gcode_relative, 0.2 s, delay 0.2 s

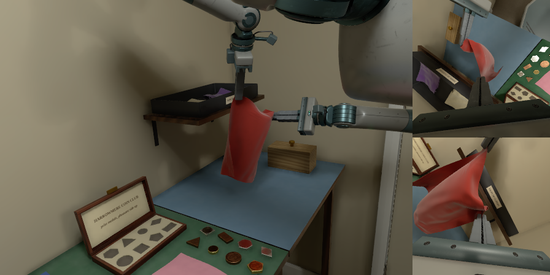R 605 -123 310, 88 48 -7, 34 -51 79, 2. L 563 44 420, 38 -13 -92, -81 43 -39, 2. Base. Camera -258 605 589, 85 -44 -30, -48 -87 -8

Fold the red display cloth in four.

T1 G91 G1 X5.1 Y-4.2 Z3.7 A-4.7 B0.1 C0.6 S0.0
T2 G91 G1 X-1.6 Y5.4 Z-8.9 A-1.9 B0.9 C5.4 S0.4
